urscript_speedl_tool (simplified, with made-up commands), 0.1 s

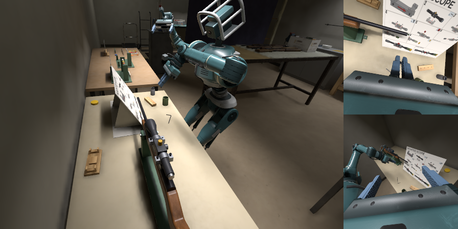R -59 158 1242, -16 36 -92, -97 8 21, 110. L -36 372 867, -56 82 -11, -31 -9 95, 7. Base. Camera 629, 4 55 83, 100 -7 0

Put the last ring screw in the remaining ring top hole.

right: speedl(in_tool([0.000, 0.000, 0.000, 0.00, 0.00, 0.00]), a=5)
right: rq_move(0)
left: speedl(in_tool([0.000, 0.000, 0.000, 0.00, 0.00, 0.00]), a=5)
left: rq_move(255)
set_base([0.002, 0.031, 0.00])
